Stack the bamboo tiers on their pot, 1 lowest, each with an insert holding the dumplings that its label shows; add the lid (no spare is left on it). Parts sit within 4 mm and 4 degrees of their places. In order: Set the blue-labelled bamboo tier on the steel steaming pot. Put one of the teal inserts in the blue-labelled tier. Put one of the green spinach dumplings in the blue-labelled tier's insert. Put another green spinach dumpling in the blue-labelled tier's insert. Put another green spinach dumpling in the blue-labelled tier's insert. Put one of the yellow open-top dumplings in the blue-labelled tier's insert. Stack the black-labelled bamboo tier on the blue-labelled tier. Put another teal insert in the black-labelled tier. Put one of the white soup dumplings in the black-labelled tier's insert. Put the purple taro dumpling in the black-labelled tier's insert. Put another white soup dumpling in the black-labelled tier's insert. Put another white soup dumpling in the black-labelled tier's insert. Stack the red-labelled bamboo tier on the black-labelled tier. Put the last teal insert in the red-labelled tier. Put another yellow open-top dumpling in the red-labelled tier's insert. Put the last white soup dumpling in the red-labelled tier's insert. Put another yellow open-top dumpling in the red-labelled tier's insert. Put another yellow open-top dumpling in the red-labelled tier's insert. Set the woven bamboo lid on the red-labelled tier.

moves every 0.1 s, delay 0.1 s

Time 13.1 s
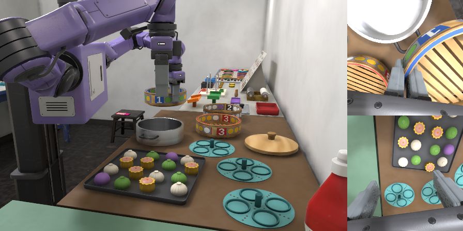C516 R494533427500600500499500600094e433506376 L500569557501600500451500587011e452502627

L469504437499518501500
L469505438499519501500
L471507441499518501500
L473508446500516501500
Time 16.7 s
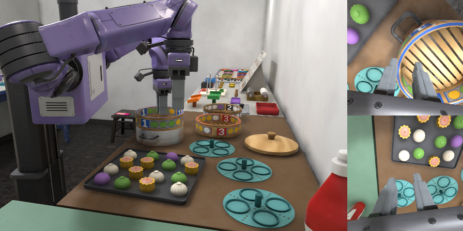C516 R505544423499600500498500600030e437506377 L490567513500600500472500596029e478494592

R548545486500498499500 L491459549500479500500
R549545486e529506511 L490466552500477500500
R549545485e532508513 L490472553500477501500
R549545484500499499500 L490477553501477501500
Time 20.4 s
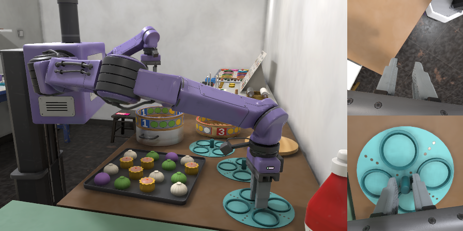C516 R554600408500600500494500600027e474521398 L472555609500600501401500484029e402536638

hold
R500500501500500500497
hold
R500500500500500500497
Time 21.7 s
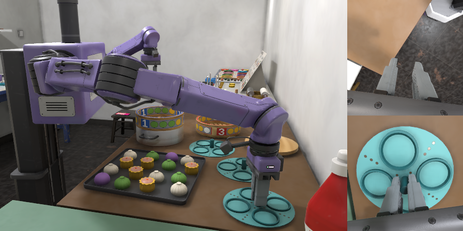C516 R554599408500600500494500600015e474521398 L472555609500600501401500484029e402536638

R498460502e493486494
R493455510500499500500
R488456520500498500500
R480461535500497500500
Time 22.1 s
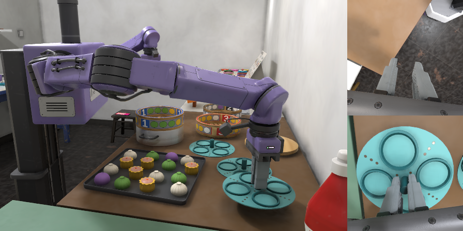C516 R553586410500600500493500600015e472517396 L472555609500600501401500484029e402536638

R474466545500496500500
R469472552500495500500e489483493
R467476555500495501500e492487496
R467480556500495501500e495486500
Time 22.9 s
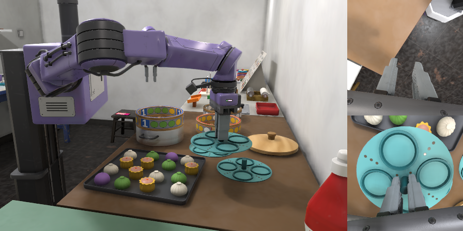C516 R533568444500600500482500598015e466504394 L472555609500600501401500484029e402536638

R465488559500495500500e508484517
R465490559500495500500e510485520
R465490559501495500500e511484523
R465492559501495501500e513484527
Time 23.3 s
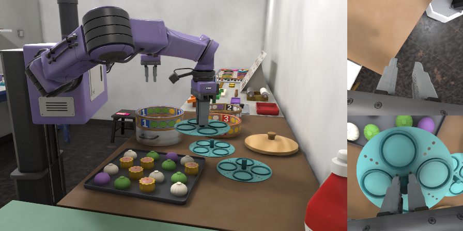C516 R521564464501600499476501597015e468499399 L472555609500600501401500484029e402536638

R466492559501494501500e513484530
R466494559500495501500e514485534
R466495559500494500500e514486538
R465497559500495500500e513487540
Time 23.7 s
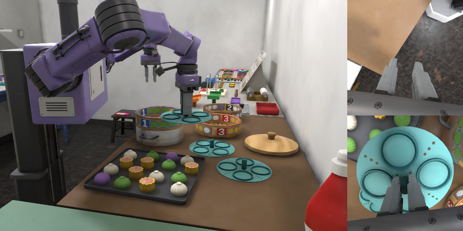C516 R510562485500600499470501595015e473493409 L472555609500600501401500484029e402536638

R465498558501494500500e512488542
R465500558501495500500e511490545
R466500558501495500500e509491547
R468503555501495500500e508495548
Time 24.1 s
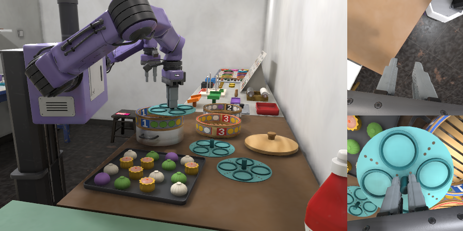C516 R498561505500600499464501593015e477489424 L472555609500600501401500484029e402536638

R471504550501495500500e505497545
R477504539501496500500e503499536
R484503527
R492502514
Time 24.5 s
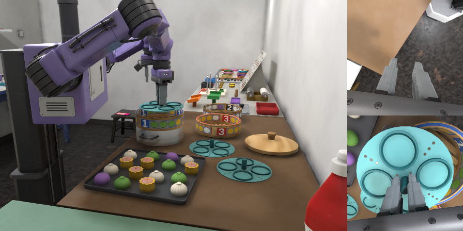C516 R489563521500600499459501591015e479487439 L472555609500600501401500484029e402536638

hold
R500500501
L500500500
hold
R500500502
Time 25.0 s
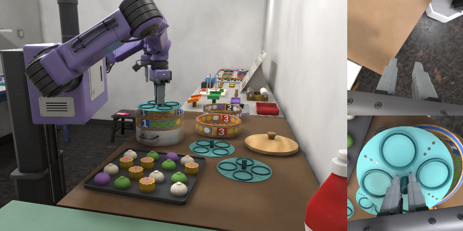C516 R487563524500600500459500591015e480487443 L472555609500600501401500484029e402536638

R499503510
R499506519500499501500
R499510524
R499513522e504510523
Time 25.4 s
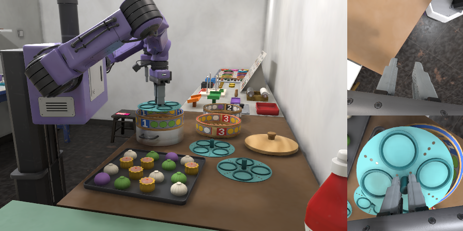C516 R487564526500600500459500591015e480487446 L472555609500600501401500484029e402536638

R499517514e505511515
R500522506e506512509
R500528500e507513506
R500533499e507515506
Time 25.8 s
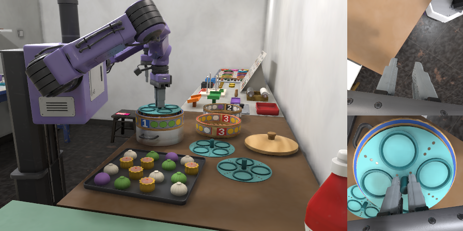C516 R487569532499600500458500591015e481491452 L472555609500600500401500484029e402536638

R499531499e506514505
R500525500e505512504
R500517500e503508503
R500510500e502505502
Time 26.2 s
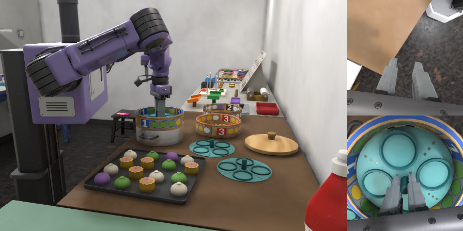C516 R487580532499600500458500591015e484495454 L472555609500600501401500484029e402536638

Re501503501
R500502500500500500514
hold
hold
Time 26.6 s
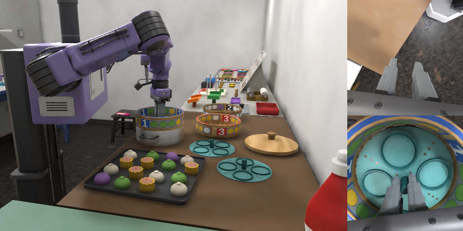C516 R487582532500600500458500591017e484497454 L472555609500600501401500484029e402536638

hold
R500499499
R500493499
R500485499
R500471499
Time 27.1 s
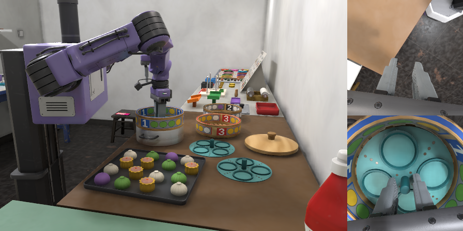C516 R487582532499600500458500591029e484497454 L472555609500600501401500484029e402536638

R499461497500500500525e492482491
R499457487500498500500e492481480
R498462474500496500500e494484469
R497474456500493500500e494488454
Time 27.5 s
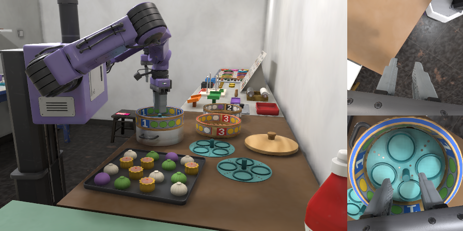C516 R487571531500600500458500591054e482491451 L472555609500600500401500484029e402536638

R497486442500490500500e494494442
R496498433499489500500e493502435
R496507431499488500500e491509433
R496517432499489500500e489516435
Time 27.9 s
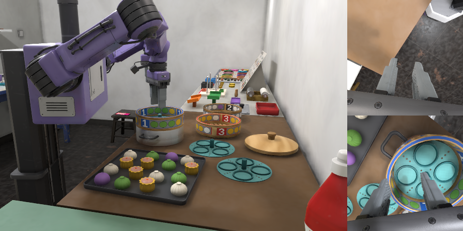C516 R486564514500600501449500586054e479488433 L472555609500600500401500484029e402536638

R496524435499489501500e486521437
R496532438499489501500e484526442
R496538443499490501500e484531448
R496545453499492500500e488534459
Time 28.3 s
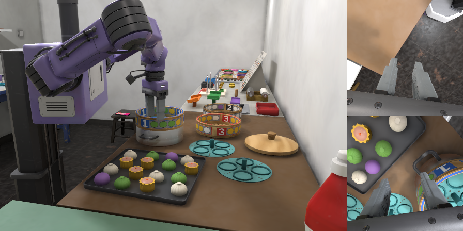C516 R485571492500600501438500579054e475495411 L472555609500600500401500484029e402536638

R497547464499494500500
R498541478
R499531489
R499517496500499500500
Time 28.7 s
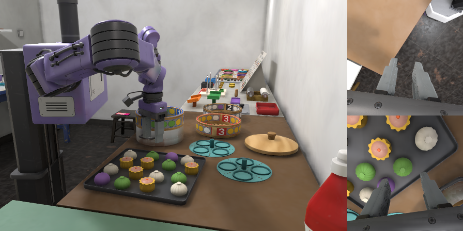C516 R483586478500600500432500573054e471505399 L472555609500600501401500484029e402536638

hold
hold
hold
R500500500
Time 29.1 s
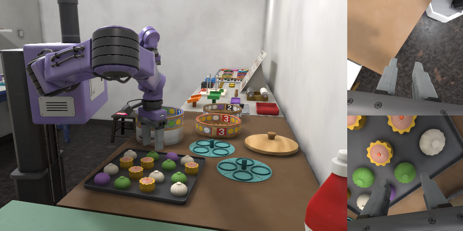C516 R483590477500600500431500573054e472508398 L472555609500600501401500484029e402536638

R500502500
R500511500
R499521500
R499526500
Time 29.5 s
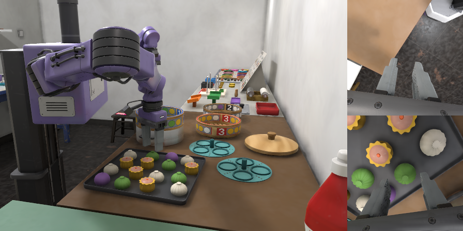C516 R483592477500600500431500573054e472508399 L472555609500600501401500484029e402536638

R500525500e507514505
R501518500e504512501
R500511500
R500505500
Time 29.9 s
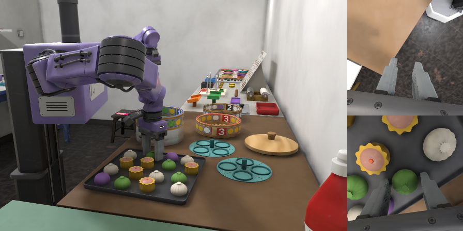C516 R483600477500600500431500573054e474512400 L472555609500600501401500484029e402536638

hold
hold
R500500500500500500497
R500500500500500500496
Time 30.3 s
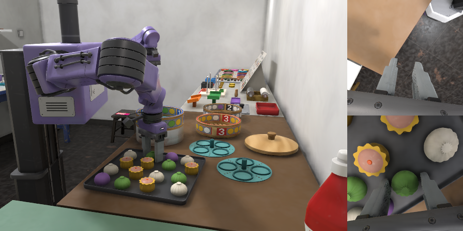C516 R483601477500600500431500573054e474513400 L472555609500600501401500484029e402536638

hold
R500500499500500500497
hold
R500500500500500500497
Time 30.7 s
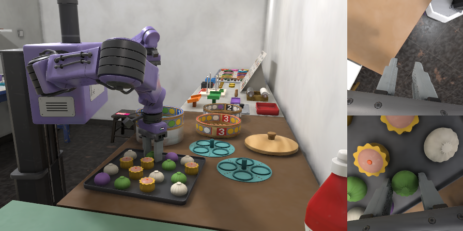C516 R483601477500600500431500573047e474513400 L472555609500600501401500484029e402536638

hold
R500500500500500500497
hold
hold
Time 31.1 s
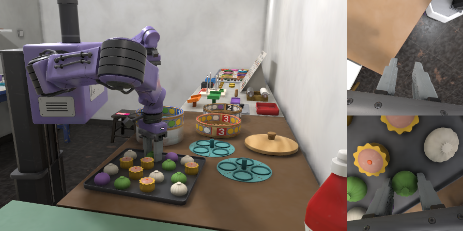C516 R483601477500600500431500573042e474513400 L472555609500600501401500484029e402536638

R499498500
R499493500
R500484500500500500497
R500469500499500500496e493483495
R501454502e491477497
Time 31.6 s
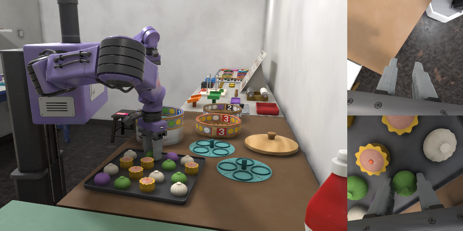C516 R483599477500600500431500573040e474512400 L472555609500600501401500484029e402536638

R502444510500501500500e493472504
R505441520500501500500e498467513
R508446534500501500500e507467528
R512453546500501500500e514469541
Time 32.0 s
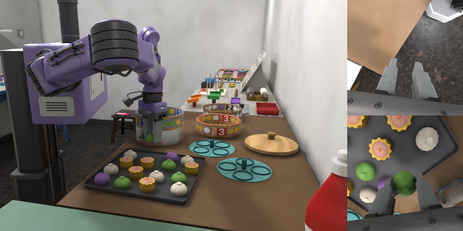C516 R484582479500600500432500573038e471503400 L472555609500600501401500484029e402536638

R514464556500502500500e519475552
R515472561e520481557
R515481564500502500500e519488561
R516487565e517493563
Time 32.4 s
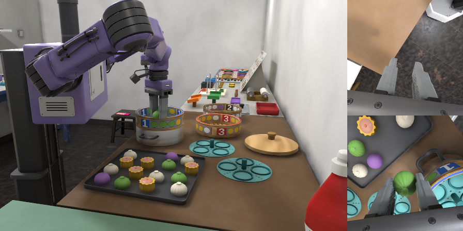C516 R488567497500600499433501574038e477493416 L472555609500600501401500484029e402536638

R517494566501502500500e514499565
R517498567501502500500e511504564
R516504564501502500500e508510562
R515508558501502499500e505513557
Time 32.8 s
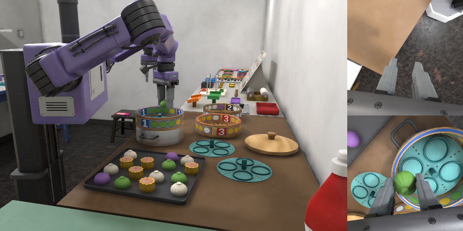C516 R494564519499600499435500576038e482492438 L472555609500600501401500484029e402536638

R512510544e502512544
R508509530501501499500e501511530
R505506515
hold
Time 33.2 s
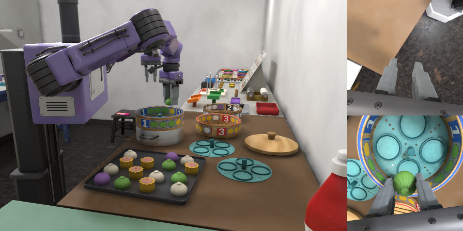C516 R498566536500600499436500577038e483496455 L472555609500600501401500484029e402536638

hold
hold
R500500500
R500502500
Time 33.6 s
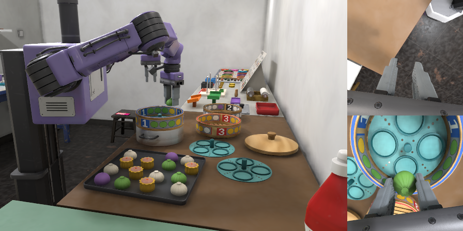C516 R499567537500600500436500577038e484497457 L472555609500600501401500484029e402536638

R500510500
R499521500
R499529500
R499531500e506517502
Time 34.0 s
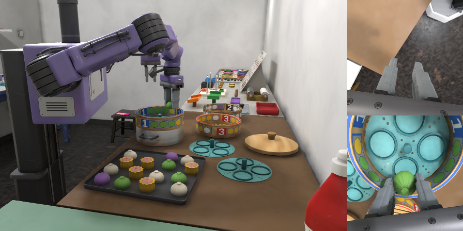C516 R499571538500600500436500577038e484498457 L472555609500600501401500484029e402536638

R500528500e505515501
R500524500e505515501
R500517499e502507501
R500512500e502507501
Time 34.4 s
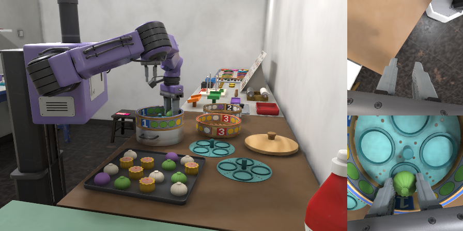C516 R499581538500600500436500577038e486503458 L472555609500600501401500484029e402536638

Re500501500
R500503500500499500512
hold
hold
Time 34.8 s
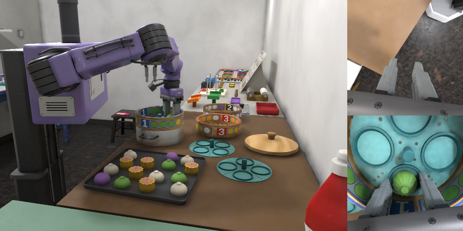C516 R499583538500600500436500577050e486504458 L472555609500600501401500484029e402536638

hold
R500499500
R500494500
R500486500
R500471498
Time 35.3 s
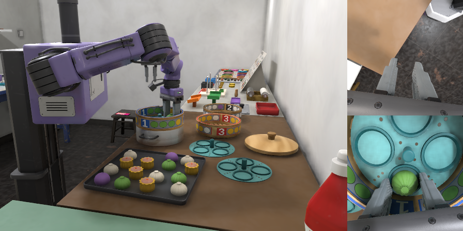C516 R499582538500600500436500576050e486504458 L472555609500600501401500484029e402536638

R500460495500500500504e495481490
R500454486500498500500e495479481
R500457475500496500500e496480471
R500467460500493500500e497483458
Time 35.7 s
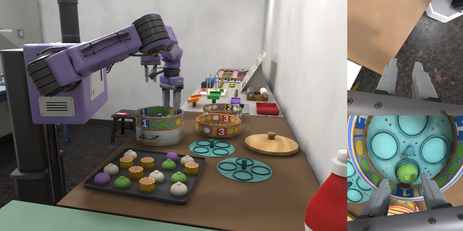C516 R499569535500600500435500576054e485498455 L472555609500600500401500484029e402536638

R500480447500491500500e497489447
R499493439500490500500e497498441
R499503435499490500500e495504438
R499511435499490501500e493510439
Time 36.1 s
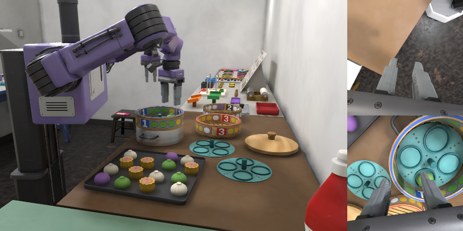C516 R498563518501600501427500569054e483494439 L472555609500600500401500484029e402536638

R499517436499489501500e490515440
R499521437499489501500e487519441
R499524438499489500500e483521443
R499527438499490500500e480524445
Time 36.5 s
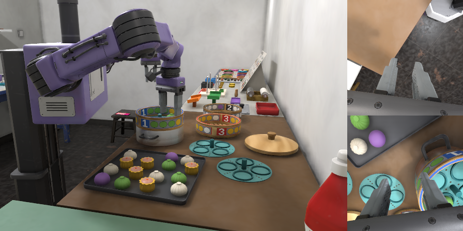C516 R498568496500600500419500559054e480498418 L472555609500600500401500484029e402536638

R500529439500490500500e476526448
R499531441499491501500e473527450
R499533443499491501500e470527454
R499533448499492500500e471528462
